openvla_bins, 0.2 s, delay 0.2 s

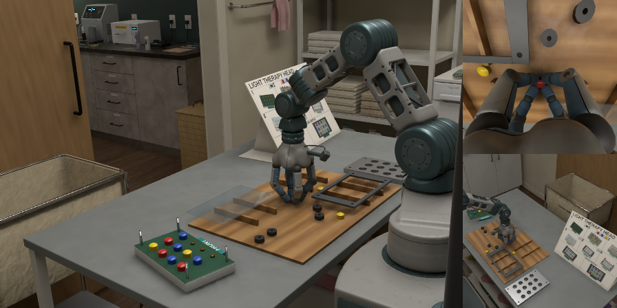R 170 116 1532, 5 95 32, -99 8 -10, 15, tips 0 -16 157, 18 0 157, 0 18 158, -17 0 157. Base. Camera 634, -5 -95 -32

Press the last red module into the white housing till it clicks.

127 113 122 128 131 129 0 128 128 128 128 128 128 128 128 128 128 128 128 128 128 128
